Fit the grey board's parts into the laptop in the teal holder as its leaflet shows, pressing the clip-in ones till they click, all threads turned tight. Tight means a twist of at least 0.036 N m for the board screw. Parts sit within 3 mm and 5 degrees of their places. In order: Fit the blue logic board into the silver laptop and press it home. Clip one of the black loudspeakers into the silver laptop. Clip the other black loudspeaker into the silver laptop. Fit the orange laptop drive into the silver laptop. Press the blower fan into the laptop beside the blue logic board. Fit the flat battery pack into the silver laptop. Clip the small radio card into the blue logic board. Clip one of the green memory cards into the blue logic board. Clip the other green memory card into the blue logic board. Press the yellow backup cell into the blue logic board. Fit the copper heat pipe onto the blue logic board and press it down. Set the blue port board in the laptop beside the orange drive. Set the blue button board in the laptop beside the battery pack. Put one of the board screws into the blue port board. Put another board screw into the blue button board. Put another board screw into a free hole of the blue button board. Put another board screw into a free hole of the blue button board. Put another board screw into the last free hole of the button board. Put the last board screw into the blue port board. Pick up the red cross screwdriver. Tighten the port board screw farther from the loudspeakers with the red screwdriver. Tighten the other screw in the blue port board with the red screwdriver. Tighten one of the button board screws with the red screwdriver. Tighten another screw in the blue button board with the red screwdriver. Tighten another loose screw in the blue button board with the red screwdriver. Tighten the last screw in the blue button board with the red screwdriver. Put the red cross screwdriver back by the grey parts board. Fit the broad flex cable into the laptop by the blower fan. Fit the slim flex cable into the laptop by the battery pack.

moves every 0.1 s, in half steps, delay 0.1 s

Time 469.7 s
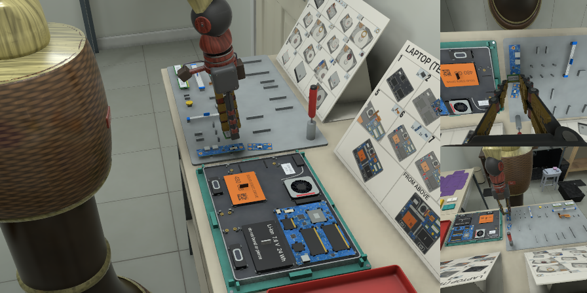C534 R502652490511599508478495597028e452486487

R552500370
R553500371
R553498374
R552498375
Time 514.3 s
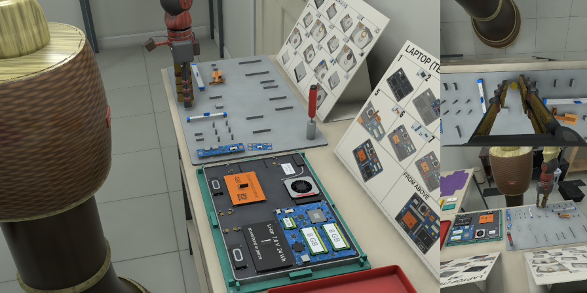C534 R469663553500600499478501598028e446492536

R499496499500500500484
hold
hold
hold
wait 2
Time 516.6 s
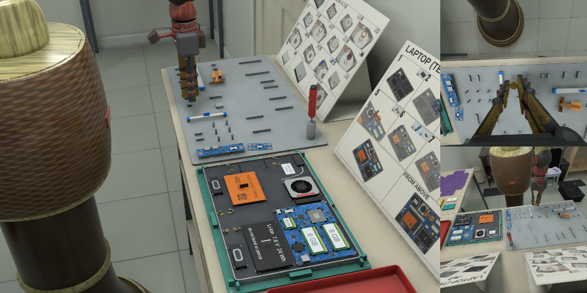C534 R475653539500600500478500598018e446484525

R553494371
R552496370
R552498370
R550498368
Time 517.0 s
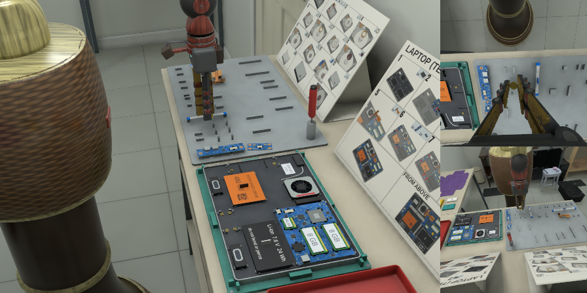C534 R486653512500600500478499598018e454483507

R551498367
R553498368
R553498368
R553496368
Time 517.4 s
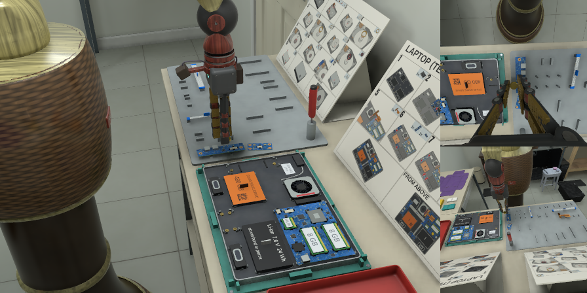C534 R497653486500600501478499598018e459485489

R553496368
R554496370
R553498371
R553498371
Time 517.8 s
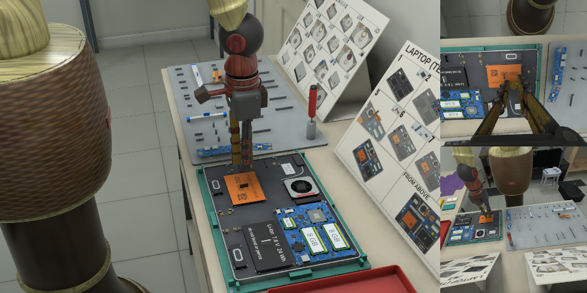C534 R508653459500600500478499598018e462488472

R553498371
R552498373
R549498378
R544500393
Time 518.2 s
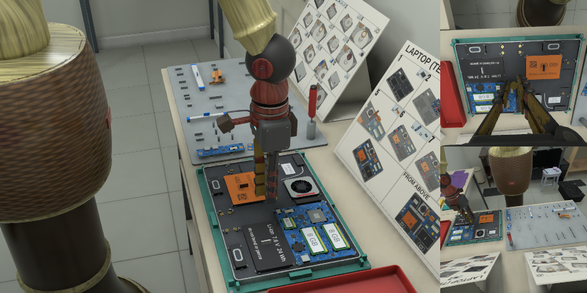C534 R519653433499600500478499598018e465494457

R537502411
R529506431
R523508447
R515512464
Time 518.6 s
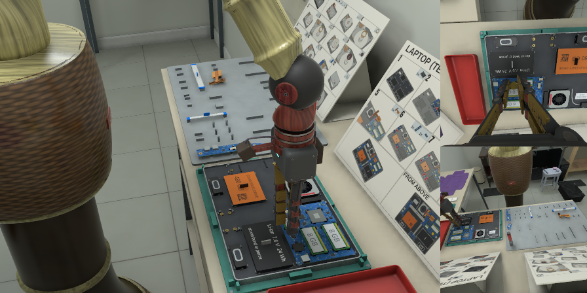C534 R526654415499600500478500598018e467502447

R508514477
R503512491
R499508499
R499502501
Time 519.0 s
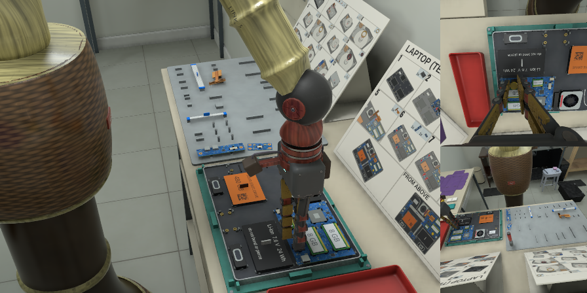C534 R528658410500600499478500598018e469506444

R497500503
hold
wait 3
R497496506
hold
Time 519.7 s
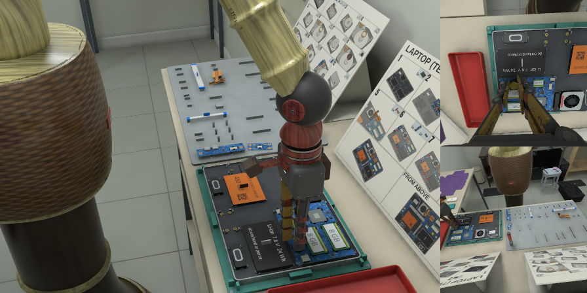C534 R528658410500600499478501598018e469507444

hold
hold
hold
hold
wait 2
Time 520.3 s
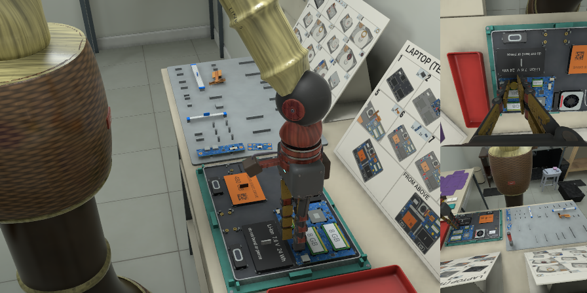C534 R528658411500600499478501598018e469507444

hold
R497500503
R496504504
R494508503500502500500
R496506502
R496504502
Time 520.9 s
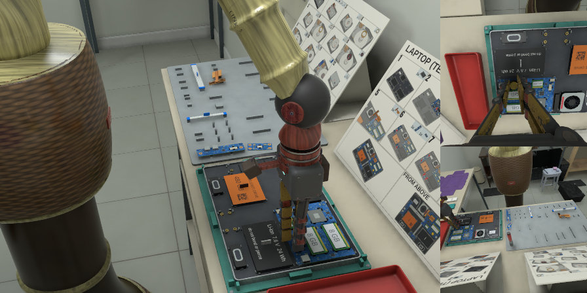C534 R528660411500600499479501598018e469508444

R497502503
R497504503
R499502501
R499500501
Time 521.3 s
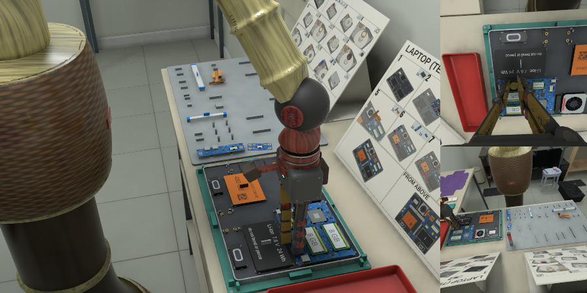C534 R528661411500600499479501598018e470509444

hold
hold
R499496501
hold
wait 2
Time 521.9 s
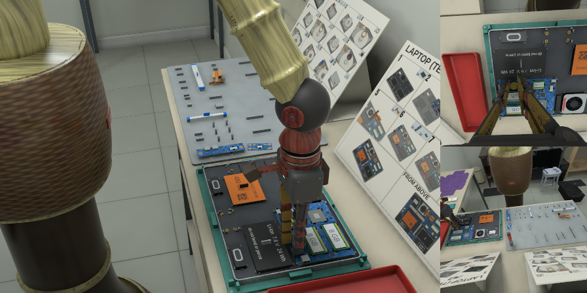C534 R528661411499600499479500598018e470509444

R496496502500500500510
R497496503500500500507
hold
hold
hold
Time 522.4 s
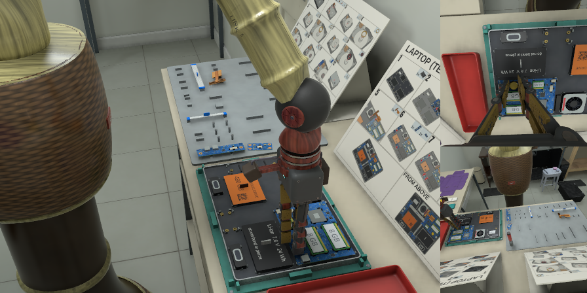C534 R528661411499600499479500598025e470509444

hold
hold
R497498500
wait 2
R497490500
R497486500500500500474
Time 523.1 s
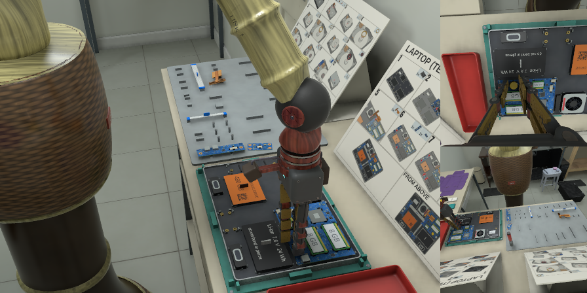C534 R528661411499600500479500598026e470509444

R500486503
R502492504
R504496504
R506496503
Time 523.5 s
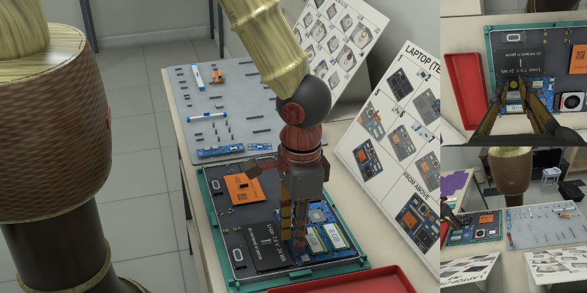C534 R528660411499600500479500598024e470508444

R503496503
R501496501
R500498503
R499502501
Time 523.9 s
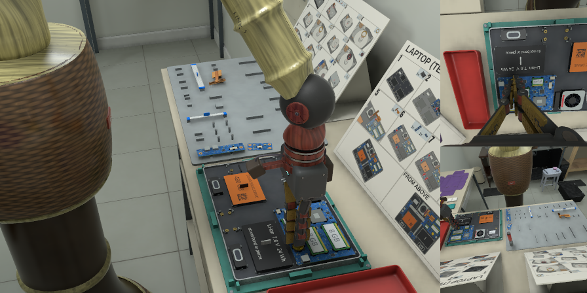C534 R529660411499600500479500598000e470509444

R499504501
R499504501
R499504501
R497504503
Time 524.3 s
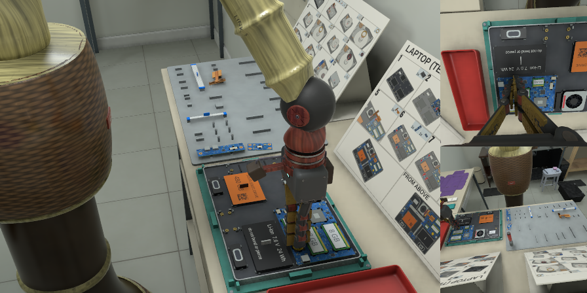C534 R529661412499600500479500598000e471510444

R496506502
R499510501
R499514501
R499516501
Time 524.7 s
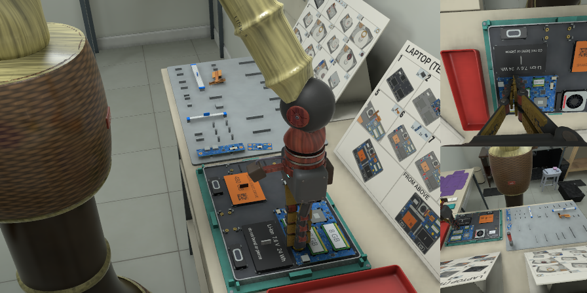C534 R530661411499600500479500598000e471510444

hold
hold
R499498501499500499508
R497480506499500499540
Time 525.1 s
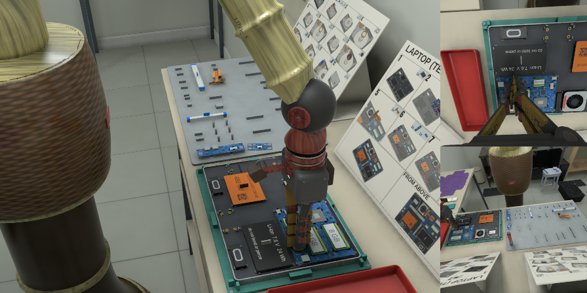C534 R530662411499600500479500598000e471511444

R491458524500502497540
R482440551500506497540
R470446590500514497540
R467466620501522499540
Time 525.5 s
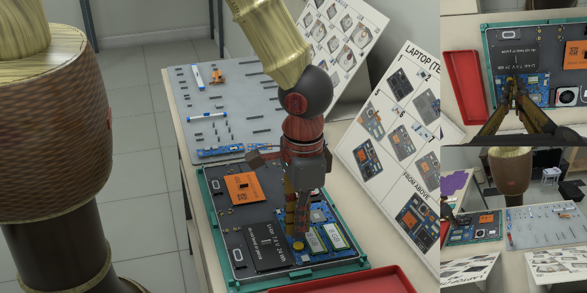C534 R529656416500600500481501598004e469503447

R465486633503528497540
R468494632503532497537
R467498631504534496500
R465498630504538496500
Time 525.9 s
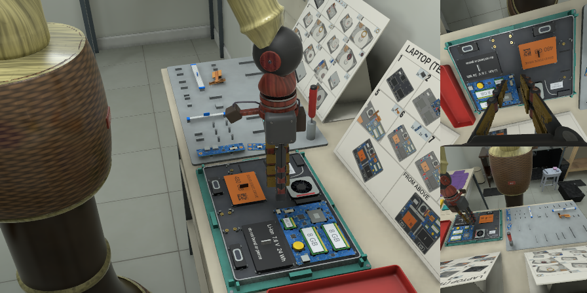C534 R522651442503600499500501600038e466493461

R464498631504540496500
R463498633505542494500
R465498633505542494500
R467498631508544494500
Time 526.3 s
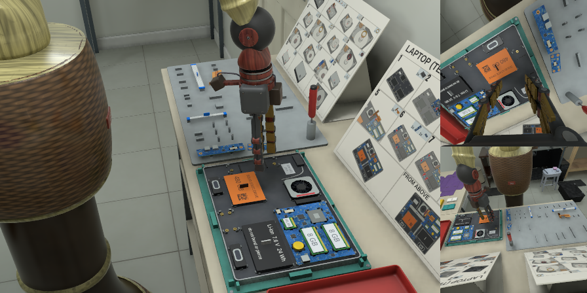C534 R515651468507600500527498596057e463488477

R468498630508544494500
R467500628508546494500
R467498628508546494500
R467498628510546495500
